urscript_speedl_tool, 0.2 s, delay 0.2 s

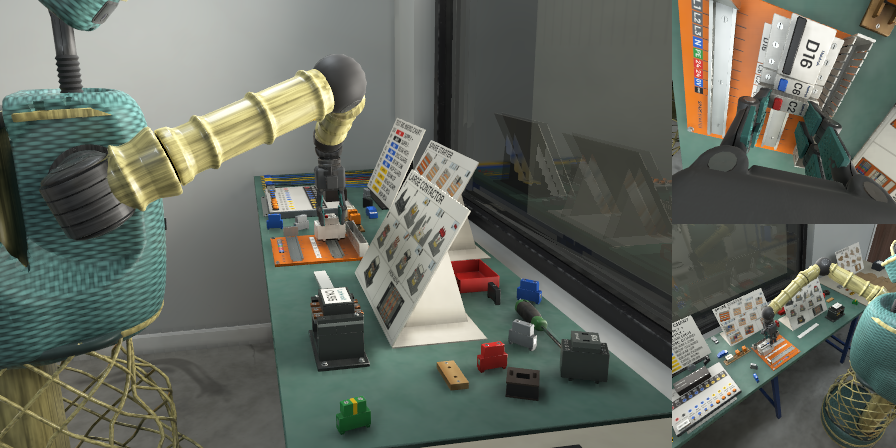R -29 473 1756, 0 100 0, 99 0 15, 44. Base. Camera 565, -1 27 96, 100 3 0

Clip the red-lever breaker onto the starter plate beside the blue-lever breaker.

speedl(in_tool([0.001, -0.003, 0.046, 0.00, 0.00, 0.00]), a=5)
rq_move(180)
set_base([0.000, 0.000, 0.00])
